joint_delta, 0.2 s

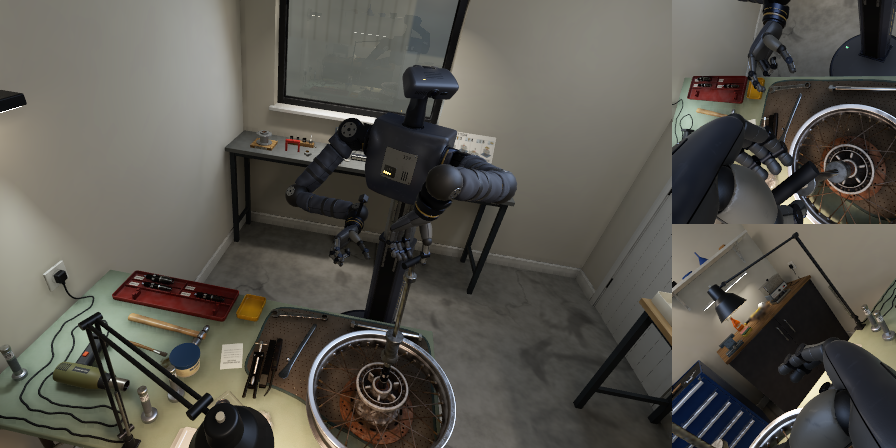R joints 36 26 -74 122 -29 -71 152, 501 45 443, 57 78 -26, 81 -59 0, 75, tips 15 2 124, 24 92 126, 6 92 125, -10 41 65, -22 39 59. L joints 107 27 -90 46 113 -107 -91, 618 251 623, 15 31 -94, 41 84 34, 35, tips 15 -22 124, 21 -72 125, 4 -72 125, -13 -72 121, -28 -74 110. Torso joints 922. Base. Camera 1359 403 1157, -75 -38 -54, -51 85 11

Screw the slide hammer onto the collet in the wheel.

R500500500500500500500499t500500500i500500500m500500500r500500499l500500500 L510496503488500496531500t500499500i500499500m500500500r500500500l500500500 B500500500
